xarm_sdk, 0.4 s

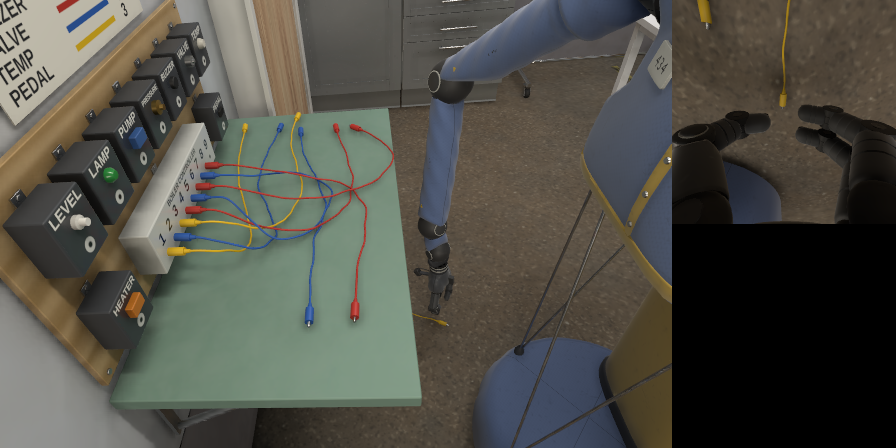R 323 -441 118, -9 4 -99, -43 -90 0, 31, tips 0 -28 159, 15 25 160, -15 26 160. Base. Camera 534 523 1410, 10 -73 -67, -99 -4 -9
arm.set_servo_cartesian([322.9, -440.9, 118.4, -179.9, 5.8, -25.5])
arm.set_gripper_position(171)
arm.move_thumb(0.0, -27.6, 158.9)
arm.move_index(15.2, 25.5, 160.0)
arm.move_middle(-15.2, 25.7, 160.1)
base.move(0.0, 0.0, 0.0)

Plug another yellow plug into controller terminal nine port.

arm.set_servo_cartesian([323.1, -441.3, 78.4, -179.9, 5.8, -25.5])
arm.move_thumb(0.0, -27.5, 159.5)
arm.move_index(15.2, 26.2, 160.0)
arm.move_middle(-15.2, 25.8, 160.1)
